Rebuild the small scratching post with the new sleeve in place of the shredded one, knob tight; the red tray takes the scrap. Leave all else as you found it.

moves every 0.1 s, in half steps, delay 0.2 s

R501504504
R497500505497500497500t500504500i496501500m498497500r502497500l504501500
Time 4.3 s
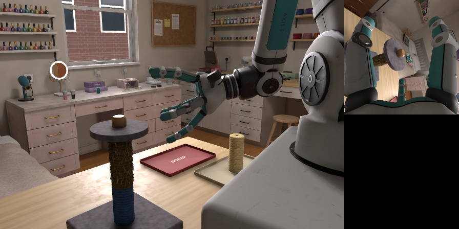C514 R496533419403522493490488599158t500410647i585472647m553573647r447573647l415472647e560430386

R496496507491498492500t500507500i493502500m496494500r504494500l507502500
R492488509481496485500t500510500i491503500m494492500r506492500l509503500
R486480510470496476500t500510500i491503500m494492500r506492500l509503500
R483472512460498466500t500508500i490503500m494492500r506492500l510503500
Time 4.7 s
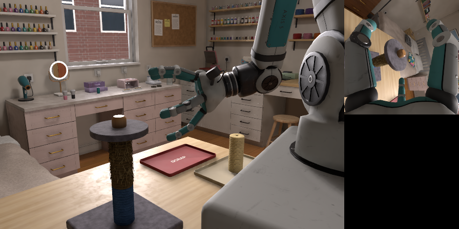C514 R496532419403524492489491599156t500414647i581473647m550569647r450569647l419473647e559429385

R479470513456500459500t500506500i490503500m494492500r506492500l510503500
R477468513455504455500t500505500i490504500m494491500r506491500l510504500
R475468514456510453500t500506500i490504500m494491500r506491500l510504500
R475470514460514450500t500507500i490504500m494491500r506491500l510504500
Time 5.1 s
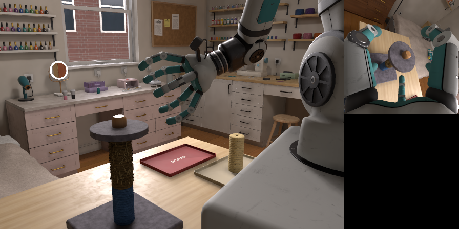C514 R492526420413545480490525596128t500426647i568478647m542558647r458558647l432478647e557425374

R473474514463518448500t500507500i490503500m493491500r507491500l511503500
R471476515465526448500t500508500i489503500m493491500r507491500l511503500
R471478515470532449500t500508500i489503500m493491500r507491500l511503500
R469480514474538449500t500509500i489504500m493491500r507491500l511504500
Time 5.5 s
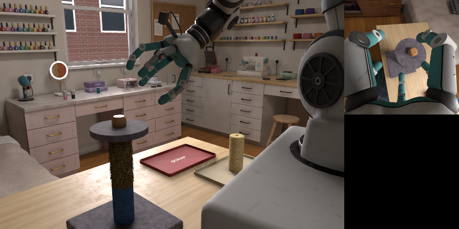C514 R488521422429565472511549586108t500434647i557482647m535548647r465548647l443482647e555423367

R466486512476542449500t500509500i489504500m493491500r507491500l511504500
R466492512480548450500t500509500i489504500m493490500r507490500l511504500
R465498515485554452500t500510500i489503500m494491500r506491500
R465502515488558455500t500510500i494502500m497495500r503495500l506502500
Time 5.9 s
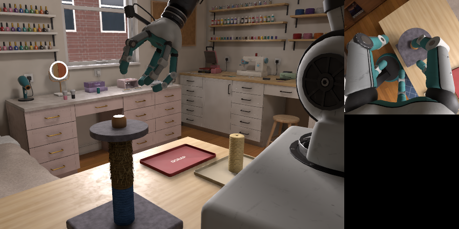C514 R482517424453585474558551564080t500446647i543486647m526537647r474537647l457486647e553423365

R464510513492560459500t500511500i496501500m498497500r502497500l504501500
R464516513496562459500
R466522512501564462500t500506500
R466526512506566465500t500503499i497501499m498497499r502497499l504501499
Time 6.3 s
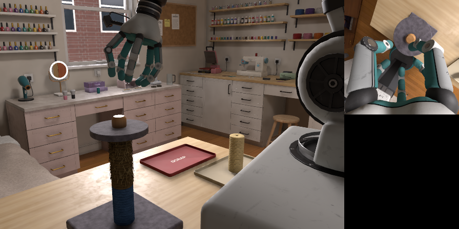C514 R475518426474595483591530528061t500459647i535489647m522530647r478530647l465489647e548424366

R470528511510562470500t500507497i490503496m494491496r506491496l510503496
R474528510509554476500t500502500i500500499m500500499r500500499l500500499
R481522508509540483500i503499501m501502501r499502501l497499501
R488516508507526489500
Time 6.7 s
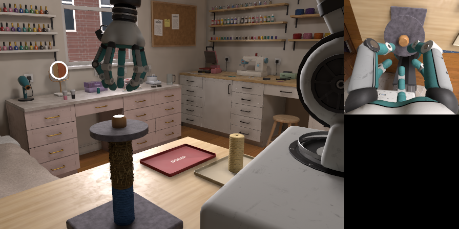C514 R470523428493600495598506484048t500465645i529490645m518525645r482525645l471490645e541426369

R494510506505514494500
hold
R497504503
hold
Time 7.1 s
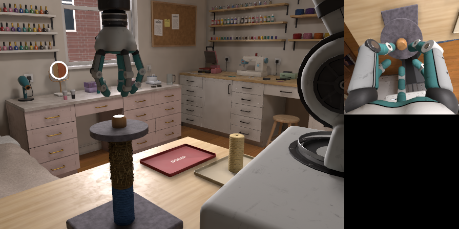C514 R468526429500600501594500467054t500464647i534489647m520528647r480528647l466489647e537427370

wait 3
R498506507
R497506509
hold
hold
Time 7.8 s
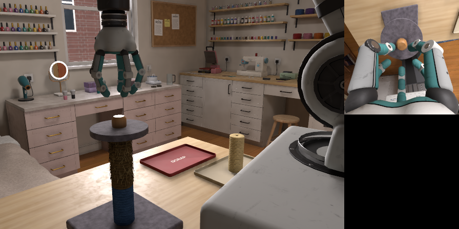C514 R468526429500600501594500467054t500464647i534489647m520528647r480528647l466489647e537427370

hold
R499514502
R499528502
R498550501
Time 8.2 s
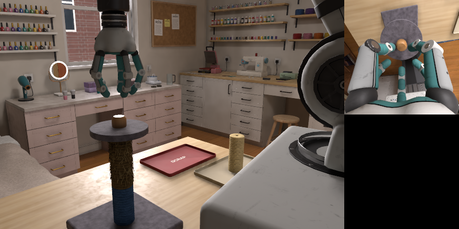C514 R467526430500600501594500467054t500464647i534489647m520528647r480528647l466489647e536427371

R498568501498498501500t500502500i498501500m499498500r501498500l502501500
R499572502t500506500i495502500m497496500r503496500l505502500
R499564504m497496500r503496500
R499548502t500506500i495502500m497496500r503496500l505502500
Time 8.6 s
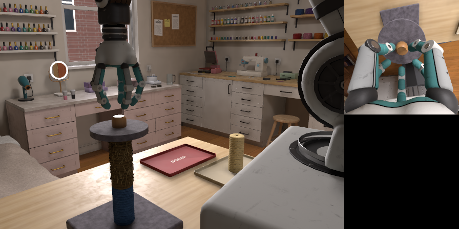C514 R468535429500600500595500468053t500465647i534489647m520528647r480528647l467489647e534429373

R499534502t500506500i495502500m497495500r503495500l505502500
Rt500506500i495502500m497495500r503495500l505502500
R497506505t500501500i495501500m497495500r503495500l505501500
R499504504i499500500m496495500r504495500l505501500
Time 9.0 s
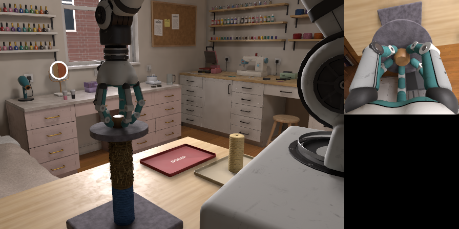C514 R468546429500600500595500468041t500472647i528491647m517523647r483523647l472491647e531431376

Rm499499499r504495500l505501500
Ri500500499r501499499
Rt500515493i480507490m488484490r511486490l517506490
Rt500525486i467511479m480473479r518475479l529510479
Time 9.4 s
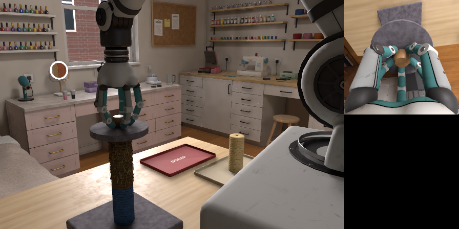C514 R468546429499600500595500468034t500472647i526491647m515520648r487518648l477492648e531431376

Rt500526485i465511477m479471477r519474477l531510477
R497502505499492498500t500524486r519474478
R497502505499456498500t500527484i463511473m479468473r521472474l533511474
R497504505500416500500t500526485i463511475m481468475r521473476l533511476
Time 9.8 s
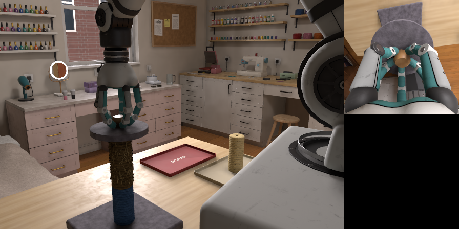C514 R468546429500600500595500469030t500475646i524493646m513519646r487516646l480493646e531431376

R498504507500396500500t500523487i466509478m483470478r520475479l530510479
R496504507500394500500t500527484i461510472m480466472r523471473l535512473
R496504507500394500500t500530481i458512467m478463467r525468468l538513468
R494504506500394500500t500532479i457512465m477461464r526467465l539513466
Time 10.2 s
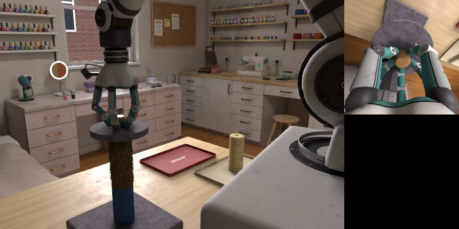C514 R468546429500600500598500519030t500475646i524493646m512520646r487516646l480493646e531431376

R494502506500392500500m478461464
R494502506499392498500t500531479
R495502504499394498500
R495502504500394500500
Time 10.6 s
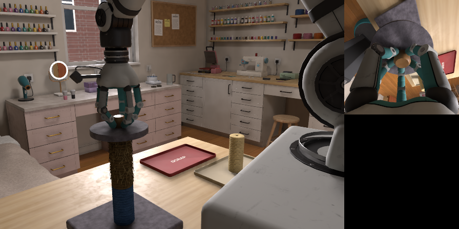C514 R468546429500600500547500588029t500476646i524494646m512520646r487516646l480494646e530431376

R495502504500392500500
R494502502500392500500
R494502502500394500500
R496502501499394498500m479460464r527468465l539514465
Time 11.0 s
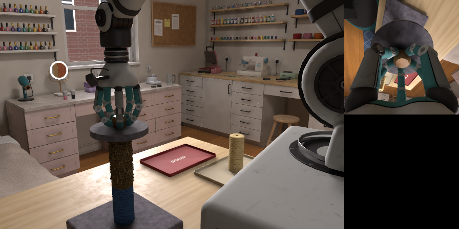C514 R468546430500600501480499598029t500476646i524494646m512520646r487516646l480494646e531431376

R496502501499392498500
R496502501500392500500i456511464l539514466
R498502501500394500500
R498500501499394498500
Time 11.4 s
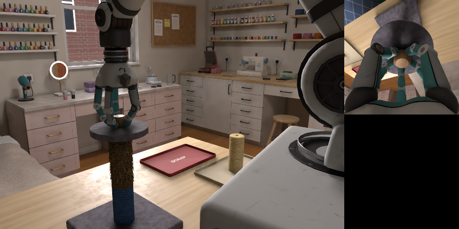C514 R467546430500600501411500546029t500476646i524493646m512520646r487516646l480494646e530431376

R500500500499392498500
R500500500500392500500
R500500500500394500500m480460464r526468466l539513466
R500500500500394500500
